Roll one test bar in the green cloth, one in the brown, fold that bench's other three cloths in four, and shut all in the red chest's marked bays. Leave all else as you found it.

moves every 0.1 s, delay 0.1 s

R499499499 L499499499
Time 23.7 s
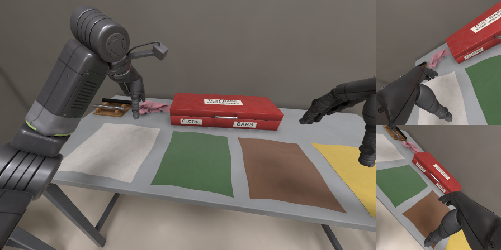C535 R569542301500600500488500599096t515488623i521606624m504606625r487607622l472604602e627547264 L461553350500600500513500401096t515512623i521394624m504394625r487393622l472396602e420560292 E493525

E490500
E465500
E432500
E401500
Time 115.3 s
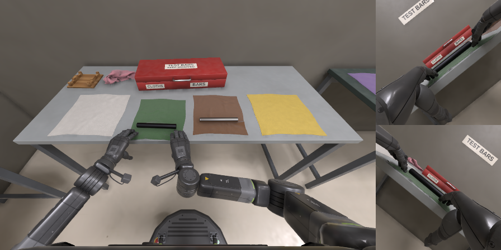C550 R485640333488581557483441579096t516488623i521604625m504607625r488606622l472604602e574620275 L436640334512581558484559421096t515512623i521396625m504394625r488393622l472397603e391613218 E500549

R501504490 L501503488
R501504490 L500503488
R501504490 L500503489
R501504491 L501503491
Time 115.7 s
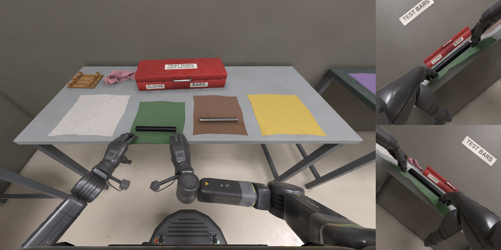C550 R485640328488581557483441579096t516488623i521604625m504607625r488606622l472604602e574621274 L436640329512581557484559421096t515512623i521397625m504394625r488393622l472397603e392612213 E500549

R501504493 L501503494
R501504495 L500503496
L500503498
hold
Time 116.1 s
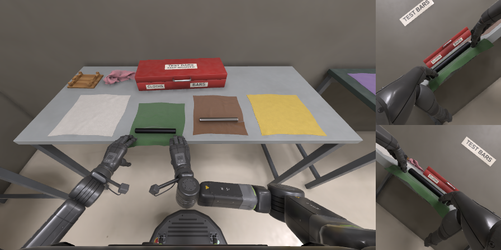C550 R485640326488581557483441579096t516488623i521604625m504607625r488606622l472604602e574621273 L436640326512581557484559421096t515512623i521397625m504394625r488393622l472397603e392611210 E500549

hold
hold
hold
hold
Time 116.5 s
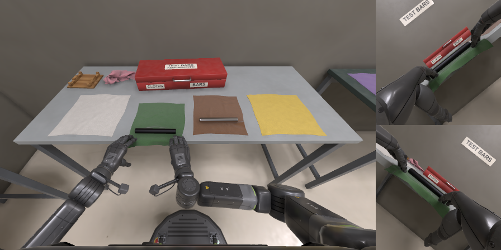C550 R485640326488581557483441579096t516488623i521604625m504607625r488606622l472604602e574622273 L436640326512581557484559421096t515512623i521397625m504394625r488393622l472397603e392611209 E500549

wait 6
Li499512503
hold
hold
L500504500
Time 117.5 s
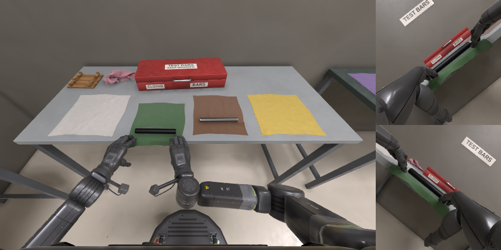C550 R485640326488581557483441579096t516488623i521604625m504607625r488606622l472604602e574622273 L436640326512581558484559421096t515512623i521397625m504394625r488393622l472397603e392611209 E500549

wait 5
Li500512502
hold
Ri499488503
hold
hold
R502504500
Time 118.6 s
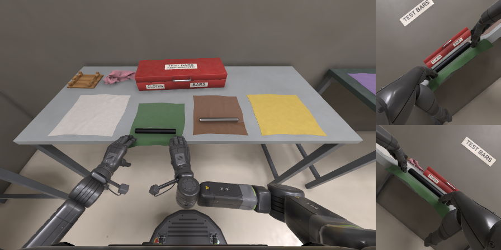C550 R485640326487581557483441579096t516488623i521603625m504607625r488606622l472604602e574622273 L436640326512581557484559421096t515512623i521397625m504394625r488393622l472397603e392611209 E500549

hold
hold
Ri500488503
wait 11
Ri500489502
hold
hold
Ri500488503
hold
hold
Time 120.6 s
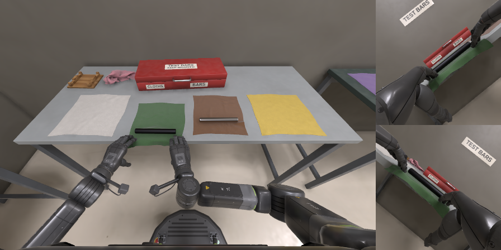C550 R485640326487581557483441579096t516488623i521603625m504607625r488606622l472604602e575622273 L436640326512581557484559421096t515512623i521397625m504394625r488393622l472397603e392611209 E500549

hold
hold
hold
Li500512503
hold
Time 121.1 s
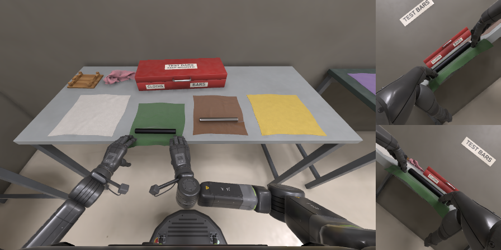C550 R485640326487581557483441579096t516488623i521603625m504607625r488606622l472604602e575622273 L436640326512581557484559421096t515512623i521397625m504394625r488393622l472397603e392611209 E500549

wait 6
Ri499488502
hold
hold
hold
L501503500
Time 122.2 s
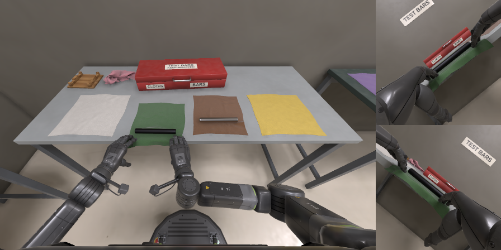C550 R485640326487581557483441579096t516488623i521603625m504607625r488606622l472604602e575621273 L436640326512581558484559421096t515512623i521397625m504394625r488393622l472397603e392611209 E500549

R502500500 L501500500
R501496500t499501500i500487503m500498500r500499500l500499500 L501496501499500500500t500499501i500513503m500502500r500502500l499500500
R500494503503500500500i500489503m500499500 L501494503503500500500i500511502m500501500r500501500l500499500
R500494507509500502500t500501501i500491502m500498500r500499500l500499500e501498503 L502494506509500499500i500509502m500502500r500502500
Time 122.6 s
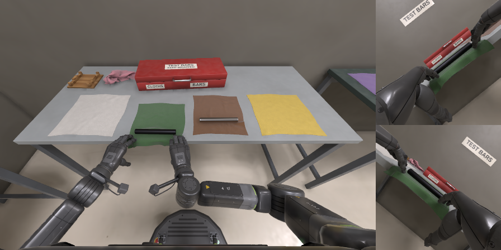C550 R485638326488581557483441579096t515489623i521596626m504606625r488606622l472603603e575621273 L436638326512581558484559421096t515512623i521404627m504395625r488394622l472398603e392611209 E500549

R500496510514500503500i500499500l501498501 L503495509514500497500m500501500r500501500l500499500
R499497512516500504500t500503501i500508499m500497500r500497500l500497502 L503496510516500497500t500497501i500495499m500503500r500503500l500502501
R498499510515500504500i500511498 L503498509515500497500i500490498
R499500507513500503500t500504501i500506498m500498500l500500501 L502500508513500497500t500495501i500492498m500503500r500502500
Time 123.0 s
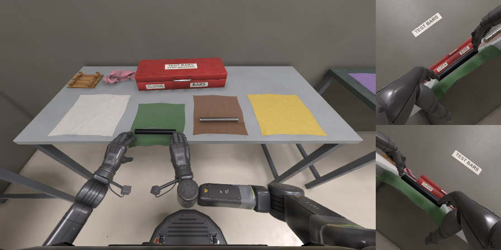C550 R484636331484566573486425565095t515491624i521596627m504603625r488603622l472601604e575621273 L437636330515567573487575435093t515510624i521407627m504397625r488397622l472399604e403618206 E500549

R500501506511500502500t500505501i500502499r500497500l500499501 L501501507512500498500t500496501m500501500r500503500l499500500
R500501506510500502500t500511502i500496501m500498500r500495500l500497501 L501501506511500498500t500489502i500504500m500503500r500505500l499501500
R500501507510500503500t500503500i500498500m500495500r500496500l500498501 L502501507510500498500t500498500i500501499m500504500
R500501507509500502500t500508501i500495501m500497500r500496500l500497501 L501501507509500498500t500491502i500503501r500504500l500501501
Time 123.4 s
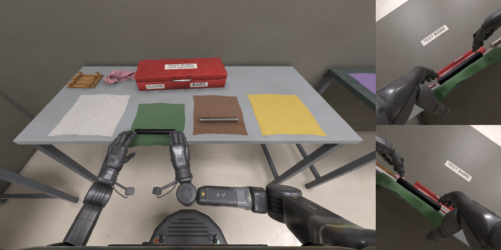C550 R483636333482553583489415551086t515499625i521598626m504601625r488599622l472598605e574622272 L437636333517552584489585449085t515501626i521404626m504400625r488401622l472404606e415624205 E500549

R500501508508500502500t500497499i500502499r500498500l500496502 L500500508507500498500t500504498i500499499m500502500l500501501
R501500508507500502500t500503499i500497499m500494500r500495500l500494503e497497506 L500499509507500498500t500498498i500505499m500507500r500505500l500503501
R502499508506500501500t500505499i500492499m500489500r500495500l500494503 L500499508506500499500t500496498i500508499m500505500r500505500l500504502
R502498506504500501500t500505500i500498500m500498500l500499500 L500499505504500500500t500491499i500510500m500507500r500507500l500506501
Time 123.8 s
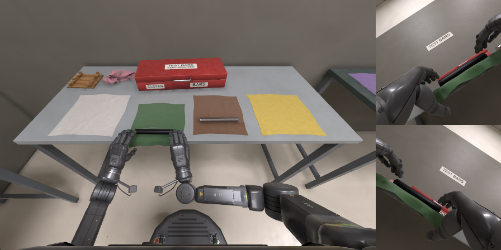C550 R483636337481542589491409541079t515501625i521594626m504595625r488594622l472593608e572622274 L437636337519541589492591460078t515500624i521407625m504406625r488406621l473409608e422627208 E500549

R502498503t501521499i500490501m500494500r500495500l501497501 L500498502t500495500i500506500m500505500
R502497500t500503500i500496500l500494501 L500497500t500494500i500505500m500507500r500505500l500505500
R501497498t499502499i500491499m500489500r500495500l500492501 L500496498t500495500i500505500r499505500l500504500
R501496497499500500500t499497500i501492499m500494500r500493500l500495500 L500496497499500500500t500495500i500505500m500507500r499505500l500506500
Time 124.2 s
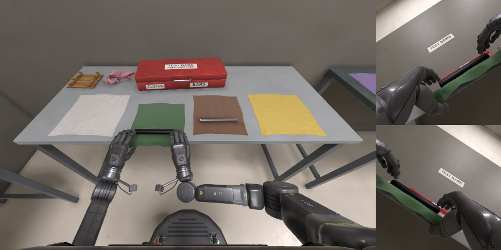C550 R484635337481539590492408538059t516512625i520586626m504587625r488588622l472587610e572621274 L437635337519539590492592462062t515491624i521416625m504413625r488413621l473415609e423628210 E500549

R501496496t500498500i501496500m500495500r500490500l500496500 L500496497t500495500i500505500r500505500
R501496496499500499500i500495500m500495500r500494500l500496500 L501496497499500500500t500496500i500505500m500507500r500507500l500505500
R501497497498500499500t500499500i500495500m500495500r500495500l500496500 L501497496498500500500t500496500i500505500r500505500l500505500
R501497497497500500500i500495500m500493500r500495500l500494500 L501497496497500501500t500494500i500505500m500507500r500507500l500505500
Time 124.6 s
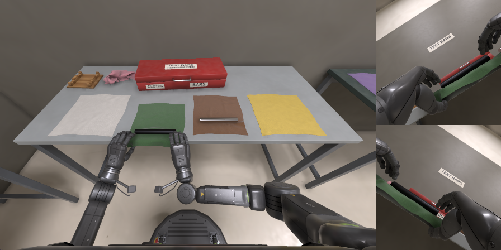C550 R484633336481541589491409540054t515510624i521578625m504579625r488579622l472580609e573621274 L437633336519540590492592460049t515486624i521423625m504421625r487421622l473422609e422627208 E500549

R501497496497500500500i500495500r500495500 L501497496496500501500t500490500i500505500l500505500
R501497497496500499500i500493500m500493500r500493500l500494500 L500497497496500501500t500494500i500505500m500506500r500507500l500505500
R501497498497500499500i500495500 L500497498497500501500t500492500i500505500m500505500l500505500
R501498499498500500500i500495500m500495500r500495500l500496500 L501498499498500500500t500497500i500505500m500505500r500505500l500505500
